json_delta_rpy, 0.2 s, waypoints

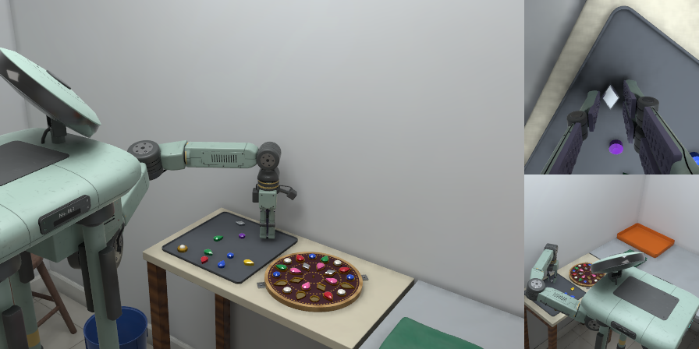R 728 -207 31, 0 -1 -100, -90 -43 0, 26. Base. Camera -656 -950 913, 80 44 -41, 49 -87 2

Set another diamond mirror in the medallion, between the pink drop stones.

{"arm": {"position": {"x": 1.0, "y": 0.0, "z": -4.3}, "rotation": {"roll": 0.0, "pitch": 0.0, "yaw": 0.1}}}
